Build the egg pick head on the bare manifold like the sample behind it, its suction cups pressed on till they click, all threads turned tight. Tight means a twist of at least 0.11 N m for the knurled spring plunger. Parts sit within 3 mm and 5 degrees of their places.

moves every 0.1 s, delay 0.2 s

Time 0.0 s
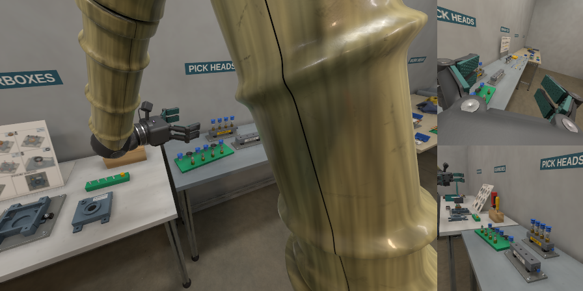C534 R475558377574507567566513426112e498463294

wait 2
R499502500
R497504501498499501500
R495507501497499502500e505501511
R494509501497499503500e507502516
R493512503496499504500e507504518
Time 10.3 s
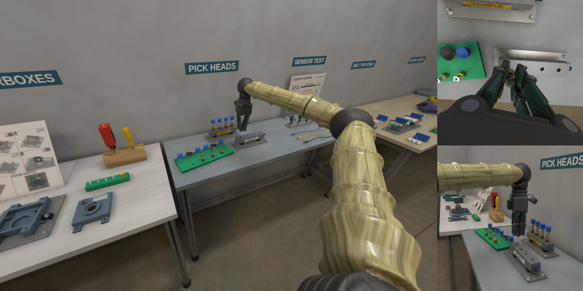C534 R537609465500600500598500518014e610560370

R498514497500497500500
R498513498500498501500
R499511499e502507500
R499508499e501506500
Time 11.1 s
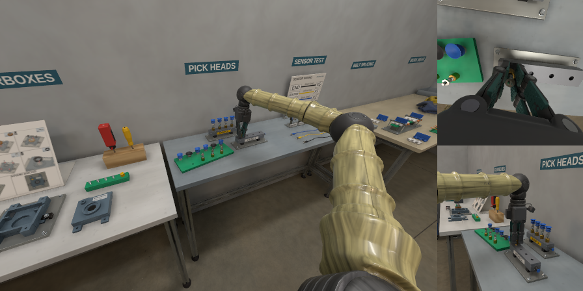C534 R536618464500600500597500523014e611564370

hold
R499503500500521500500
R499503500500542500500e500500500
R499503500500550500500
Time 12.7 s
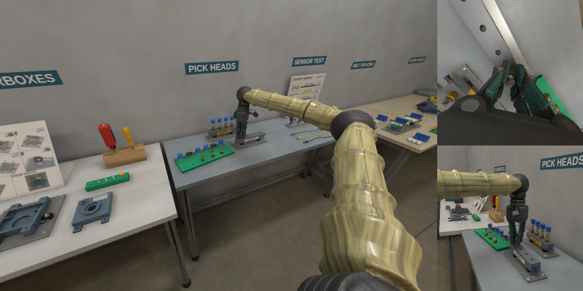C534 R536619464500600501443501418014e611561370

R499501500499551501500e500500500
R499501500500551501500
R499501500500552501500e500499500
R499501500499551501500
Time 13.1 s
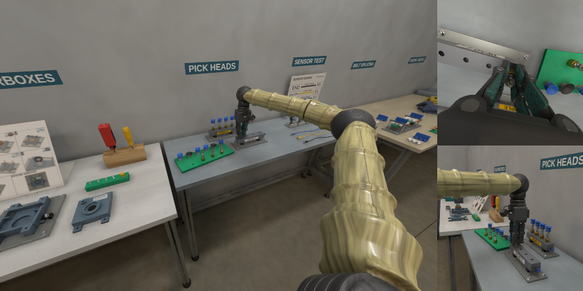C534 R536619464500600501402500481014e611560370

R499500500500550501500e500500500
R499500500500551501500
R499500500500552501500
R499500500500551501500e501498499
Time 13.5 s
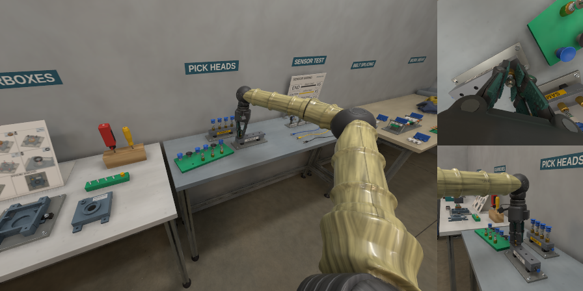C534 R536618464501600500416500554014e610559370

R499500500500550501500
R499500500500550501500e501499499
R499500500500551501500
R499500500500551501500e501499499
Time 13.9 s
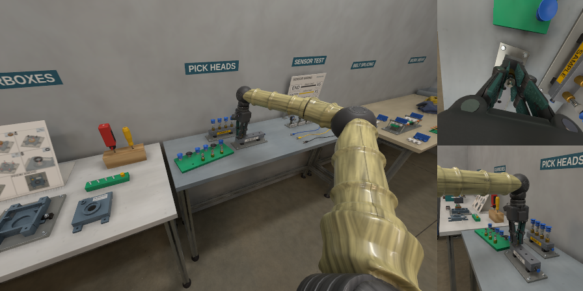C534 R536619464501600500468500595014e610558370

R499499500500541501500
R499499500500521501500
hold
hold
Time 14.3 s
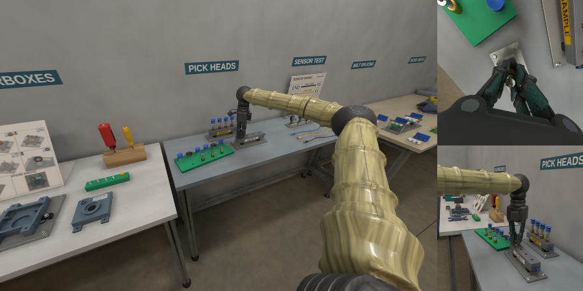C534 R536618464501600500533500594014e610557370

R499499500501500501510
hold
hold
hold
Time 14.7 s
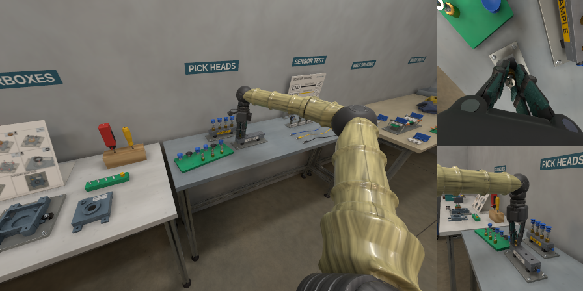C534 R536618464500600500534500594020e610557370

R500499499500498500500
R500499499500481500500e501503500
R499499499500461500500
R500499499500451500500e501503500
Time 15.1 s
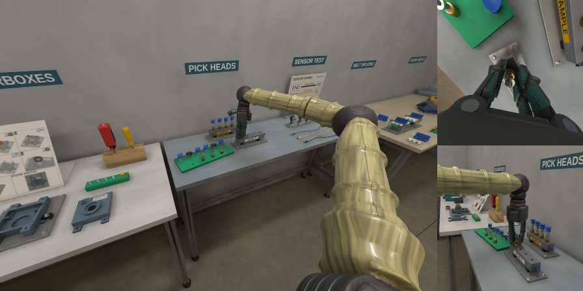C534 R536618464500600500522500597024e611557370

R500498499500449499500
R500499499501449499500e501503500
R499498499501449500500
R500499499500449500500e501504500
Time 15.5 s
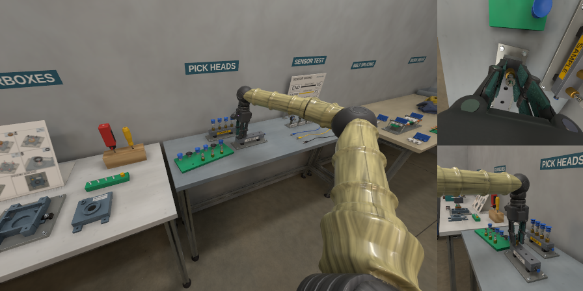C534 R536618464500600500458500591024e610558370

R499499500500449500500
R499500500501449499500
R499499499501449499500e501504500
R500499499500450500500
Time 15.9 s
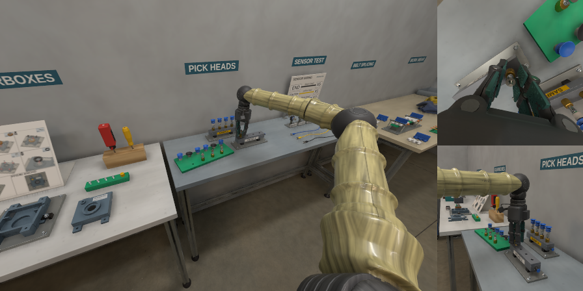C534 R536618464500600500404500526024e611559370

R500500500500449500500
R499499500501449500500e501503500
R499499499501449499500
R499499499500449499500
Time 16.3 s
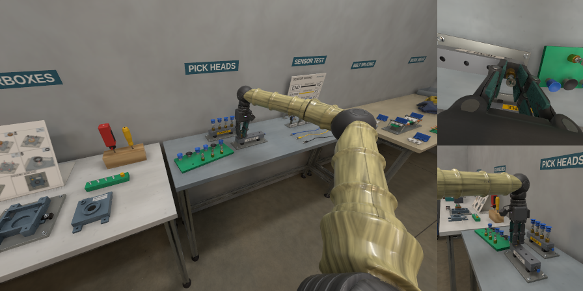C534 R536618464500600500408500460024e611560370

R499499499500449500500e500501500
R499499499501450500500
R500500499501450500500e501503500
R499499499500449499500
